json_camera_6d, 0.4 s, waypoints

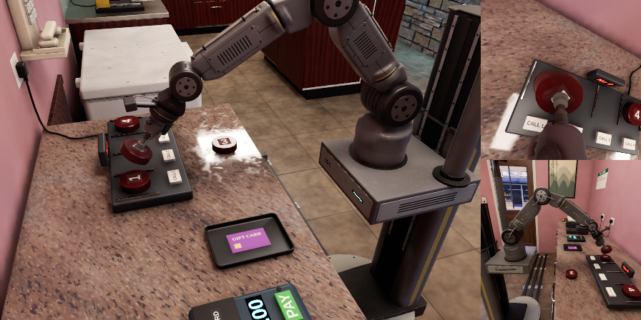R -240 -28 914, -60 73 33, -67 -68 30, 0. Base. Camera 618, 1 -83 -56
{"arm": {"position": [-0.240, -0.028, 0.914], "rotation": [-0.439, 0.039, -0.897, -0.666, -0.685, 0.296], "gripper": 0.000}, "base": [0.000, 0.000, 0.000]}

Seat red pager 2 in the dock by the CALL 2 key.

{"arm": {"position": [-0.239, -0.029, 0.914], "rotation": [-0.438, 0.039, -0.898, -0.665, -0.687, 0.295], "gripper": 0.000}, "base": [-0.001, -0.075, 0.000]}
